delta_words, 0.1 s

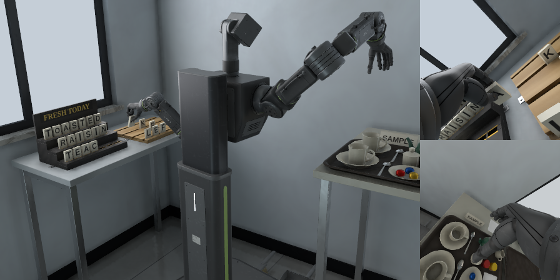R 602 293 1633, 0 100 0, 71 0 71, 81, tips 13 -10 103, 18 89 104, 3 90 105, -11 90 102, -24 88 86. L -409 601 2159, -42 88 22, 70 47 -54, 6, tips 12 -29 104, 19 -47 105, 6 -47 105, -9 -36 47, -18 -35 43. Base. Camera 713, -1 32 95, 100 3 0

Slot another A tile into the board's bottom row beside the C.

R right 0 L left 35 down 10 near 67 tipnear 2 tipleft 1 close 6t502484494i499507498m499506498r500500500l500500500 B500500500
